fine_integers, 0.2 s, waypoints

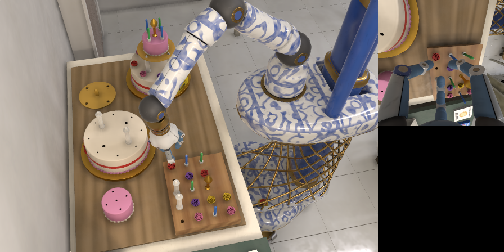R 496 177 151, -18 -9 -98, -84 54 10, 36, tips 0 -26 146, 23 13 147, -23 13 146. Base. Camera 580 899 1217, -12 -60 -79, -98 19 0
49602,17652,15143,14237,-25716,-55,3595,0,-2585,14608,2260,1304,14681,-2252,1297,14641,0,0,0

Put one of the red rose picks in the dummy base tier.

49745,17570,11987,14228,-25725,-55,3578,0,-2502,14605,2245,1306,14685,-2260,1252,14630,54,30,7
